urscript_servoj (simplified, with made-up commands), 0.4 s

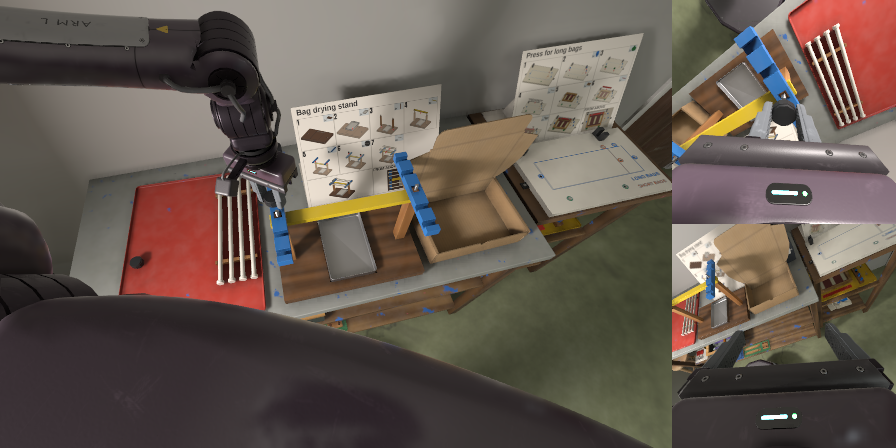R joints 71 132 -88 110 -34 44 -105, 320 -525 404, 65 42 -64, 33 -91 -26, 110. L joints 111 57 -118 120 -75 5 144, 403 239 314, 0 0 -100, 12 99 0, 31. Torso joints 911. Base. Head 17 60. Camera 117 18 805, 47 15 -87, 30 -96 0
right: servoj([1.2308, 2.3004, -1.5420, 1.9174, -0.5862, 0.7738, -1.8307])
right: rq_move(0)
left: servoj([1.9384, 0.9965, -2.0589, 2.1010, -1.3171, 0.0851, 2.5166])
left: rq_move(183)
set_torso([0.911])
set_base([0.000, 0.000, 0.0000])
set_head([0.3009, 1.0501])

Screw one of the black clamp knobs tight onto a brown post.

left: servoj([1.9177, 0.9904, -2.0649, 2.0917, -1.3006, 0.0674, 2.5134])
left: rq_move(254)
set_base([0.000, 0.000, -0.0001])
set_head([0.2996, 1.0499])
